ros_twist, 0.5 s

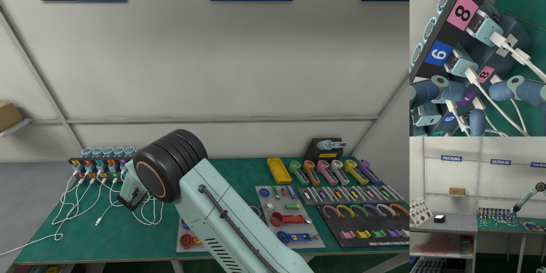R 626 142 108, 73 -39 -56, -54 17 -82, 28, tips 0 -22 132, 19 11 133, -19 11 132. Base. Camera 50 169 731, 71 -38 -59, -47 -88 0

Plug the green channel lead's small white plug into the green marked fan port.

twist: {linear: {x: -0.023, y: 0.015, z: 0.030}, angular: {x: 0.09, y: -0.03, z: -0.12}}
gripper: {position: 0.028}
thumb: {thumb_x: 0.000, thumb_y: 0.000, thumb_z: 0.000}
index: {index_x: 0.000, index_y: 0.000, index_z: 0.000}
middle: {middle_x: 0.000, middle_y: 0.000, middle_z: 0.000}
cmd_vel: {linear: {x: 0.000, y: 0.000}, angular: {z: 0.000}}
